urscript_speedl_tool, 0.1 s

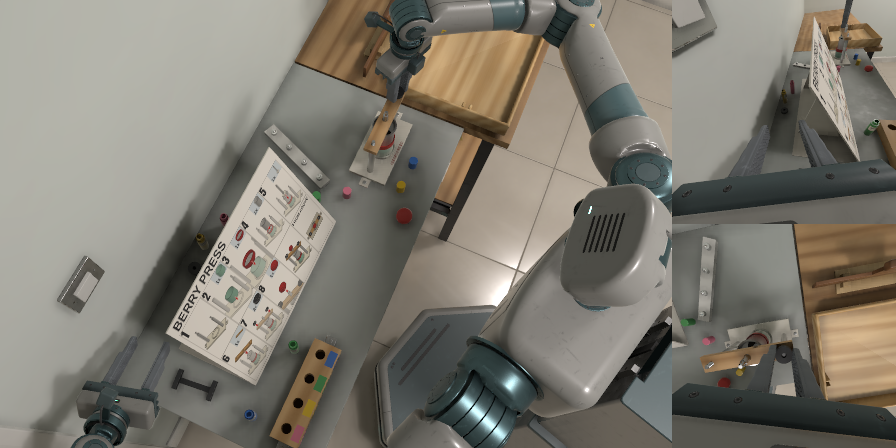R 145 1272 811, -1 100 0, 68 0 73, 28. L -356 1237 216, 13 57 81, 99 0 -16, 53. Base. Camera 1434, 0 93 36, 100 0 0

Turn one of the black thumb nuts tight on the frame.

speedl(in_tool([0.000, 0.000, 0.000, 0.00, 0.01, 2.06]), a=5) # right
rq_move(254) # right
speedl(in_tool([0.000, 0.000, 0.000, 0.00, 0.00, 0.00]), a=5) # left
rq_move(149) # left
set_base([0.000, 0.000, 0.00])
